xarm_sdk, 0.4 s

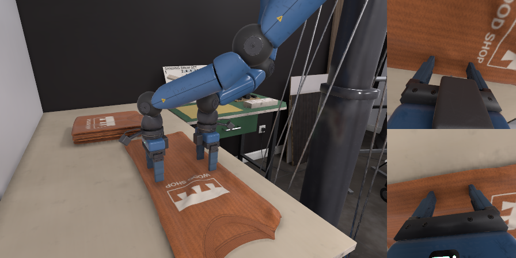R 374 -20 817, 0 0 -100, -30 95 0, 80. L 557 38 829, 0 0 -100, -29 96 0, 80. Base. Camera 528 685 1214, -14 -93 -35, -99 15 0
right.set_servo_cartesian([373.6, -20.3, 817.1, 179.9, 0.0, -162.6])
right.set_gripper_position(721)
left.set_servo_cartesian([557.0, 38.4, 829.5, -180.0, -0.3, -163.0])
left.set_gripper_position(724)
base.move(0.0, 0.0, 0.0)

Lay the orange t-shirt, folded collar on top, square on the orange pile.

right.set_servo_cartesian([373.7, -20.4, 815.9, 179.8, 0.0, -162.6])
left.set_servo_cartesian([552.4, 37.0, 821.0, -180.0, -0.3, -163.0])
